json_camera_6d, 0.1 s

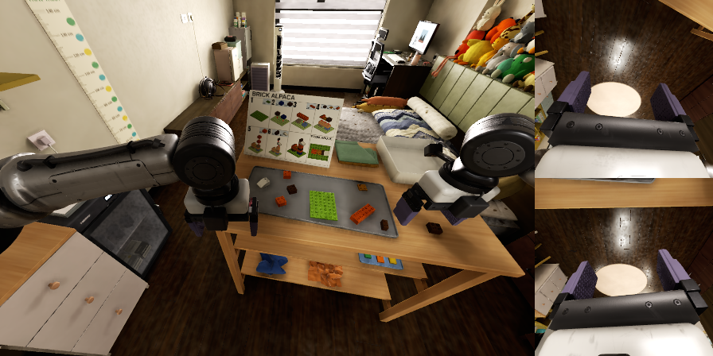R 333 77 389, 0 72 69, 100 0 0, 94. L -79 91 365, 0 72 69, 100 0 0, 94. Base. Camera 571, 0 -72 -69
{"right": {"position": [0.333, 0.077, 0.389], "rotation": [-0.004, -0.693, 0.721, 1.000, -0.003, 0.003], "gripper": 0.094}, "left": {"position": [-0.079, 0.091, 0.365], "rotation": [-0.004, -0.694, 0.720, 1.000, -0.003, 0.003], "gripper": 0.094}, "base": [0.000, 0.000, 0.000]}

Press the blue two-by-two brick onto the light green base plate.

{"right": {"position": [0.332, 0.077, 0.389], "rotation": [-0.004, -0.694, 0.720, 1.000, -0.003, 0.003], "gripper": 0.094}, "left": {"position": [-0.080, 0.091, 0.365], "rotation": [-0.004, -0.694, 0.720, 1.000, -0.002, 0.004], "gripper": 0.094}, "base": [0.034, -0.006, 0.111]}
